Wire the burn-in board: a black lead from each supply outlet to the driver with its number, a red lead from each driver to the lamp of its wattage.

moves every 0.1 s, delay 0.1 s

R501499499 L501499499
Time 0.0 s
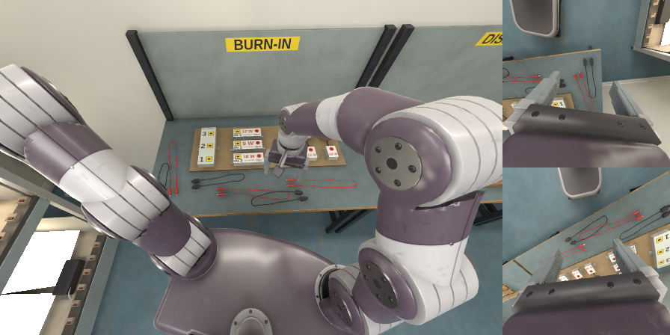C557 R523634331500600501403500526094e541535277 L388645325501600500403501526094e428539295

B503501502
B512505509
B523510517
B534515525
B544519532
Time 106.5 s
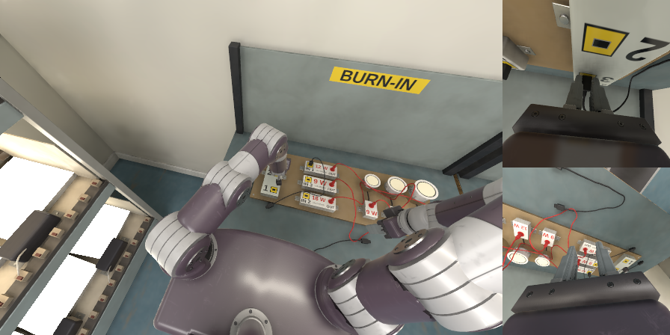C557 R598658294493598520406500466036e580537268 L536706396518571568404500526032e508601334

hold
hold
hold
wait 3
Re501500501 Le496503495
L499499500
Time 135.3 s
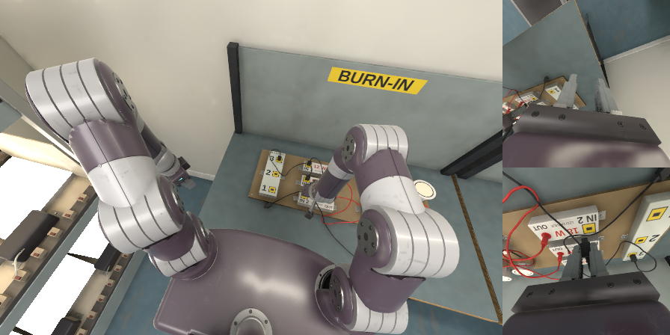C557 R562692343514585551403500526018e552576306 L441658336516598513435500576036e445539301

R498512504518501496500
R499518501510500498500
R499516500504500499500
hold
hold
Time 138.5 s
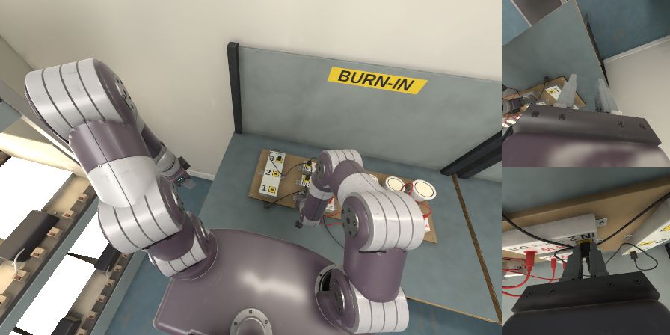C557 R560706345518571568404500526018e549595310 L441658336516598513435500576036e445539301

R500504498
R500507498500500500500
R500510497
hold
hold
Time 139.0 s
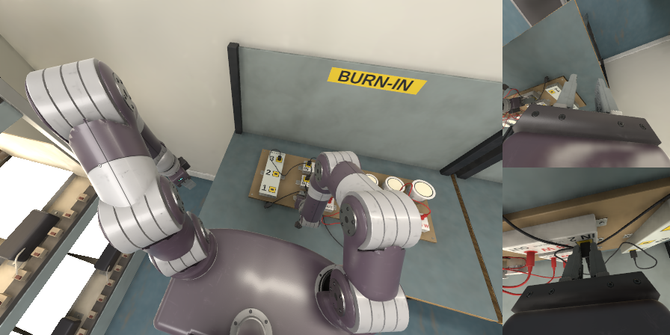C557 R561706346520568570404500527018e549598311 L441658336516598513435500576036e445540302

R500507498
R500504498
R500501498
R500498498
hold
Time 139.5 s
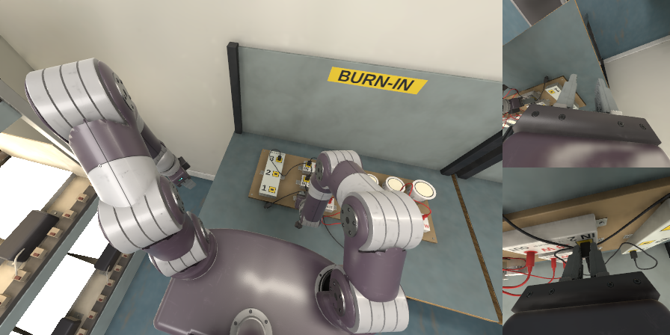C557 R560706345519570569404500526018e549596310 L441658336516598513435500576036e445539300

hold
hold
R500498498500500500514
hold
hold
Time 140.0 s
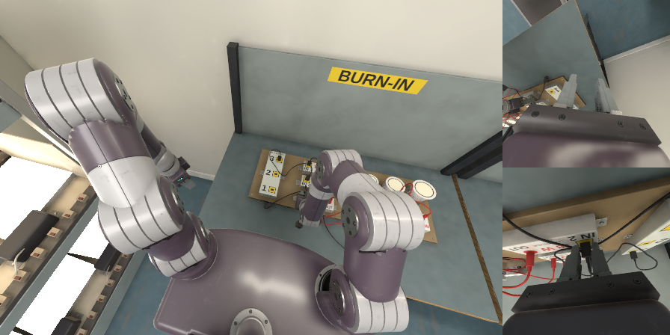C557 R560705345519571568404500526032e549595310 L441658336516598513435500576036e445539300

R500499498
hold
hold
R500493495
R500481487499499500500
R503475483495495501500
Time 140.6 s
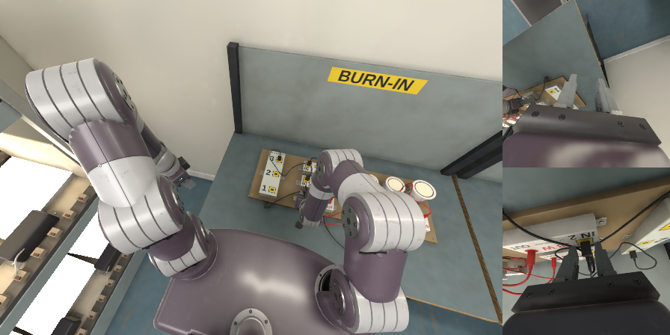C557 R560704344519571568404500526032e549594310 L441658336516598513435500576036e445539300

R510476482489490503500
R519482478484486503500
R527491470481484502500
R531497460480483501500
R532500452480483500500
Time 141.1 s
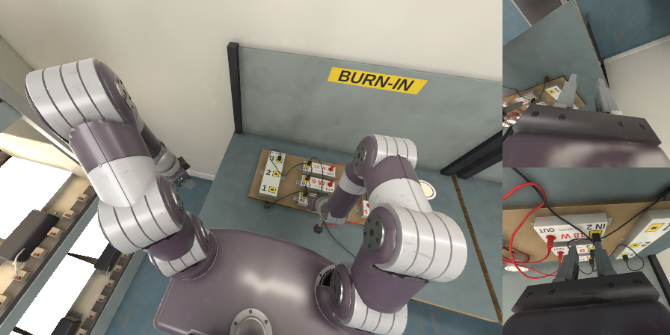C557 R569694330502587550400500503032e570573301 L441658336516598513435500576036e445539301

R532501450481483498500
R532501450481483497500
R533501451480483496500
R534501453480483494500
R535500456481483493500
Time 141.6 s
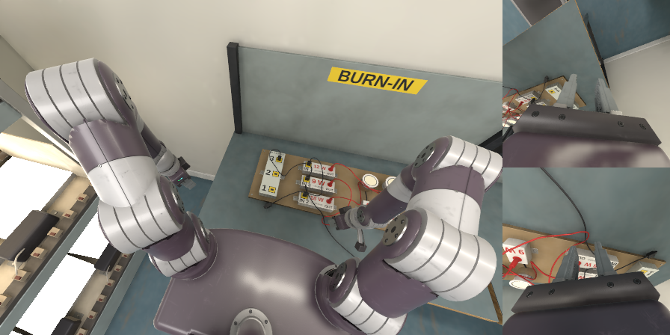C557 R586694304495599515404500471032e587568291 L441658336516598513435500576036e445539301

R536499458481483492500
R537499459482484491500
R538498460482483489500
R537500462483483488500
R535506466485485488500
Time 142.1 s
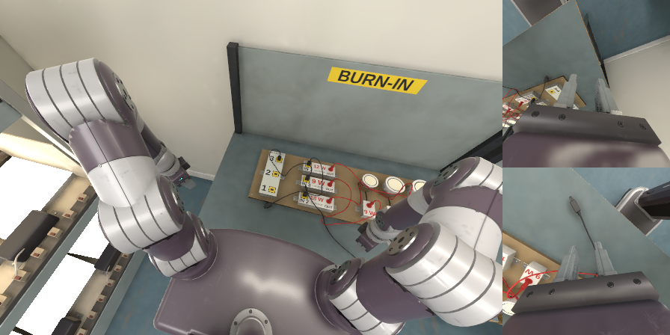C557 R606695282511598484419500442032e587571280 L441658336516598513435500576036e445539301

R527513475488488489500
R516520486492492492500
R507517493496496496500
R502508497499498498500
hold
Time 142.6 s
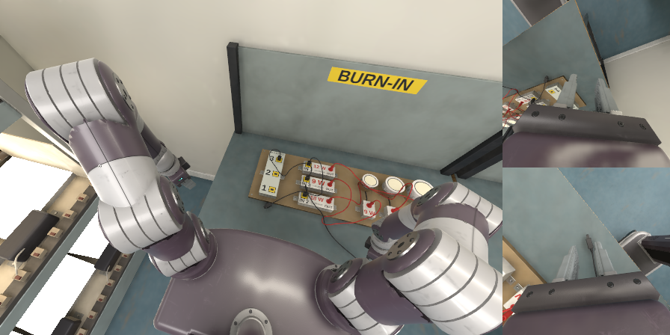C557 R615702273526592472428499430032e586581278 L441658336516598513435500576036e445539301

hold
hold
R503509497499498499500e503509501
R506519494499496498500e508518502
R506522494499495498500e509522503
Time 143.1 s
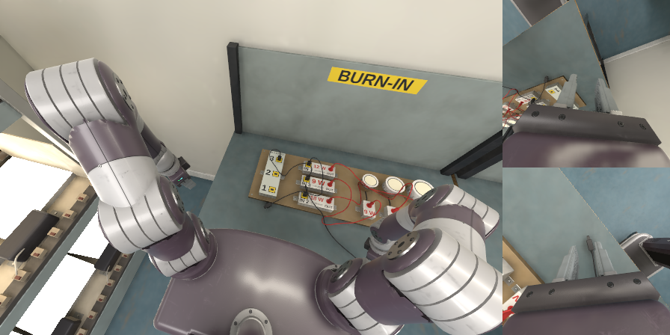C557 R616705272528592472430500428032e588585278 L441657336516598513435500576036e445539300

R505521496499494499500e506521501 Le499499501
R503520497499496499500e506520503
R501517498500498499500e505517503
R501510500500499499500
R502503501
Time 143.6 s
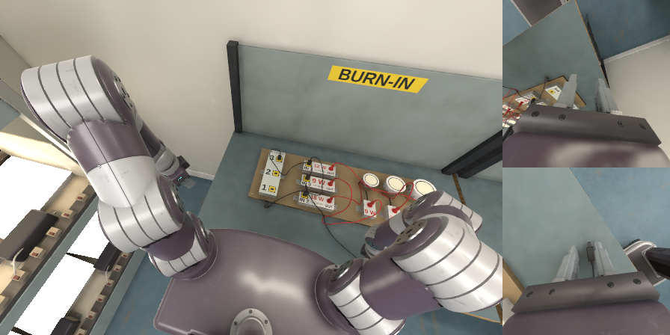C557 R618715270532591472436499424032e590594280 L441656336516598513435500576036e445538300

R502499502
R502497503
R503496504
R504496504
R504497504
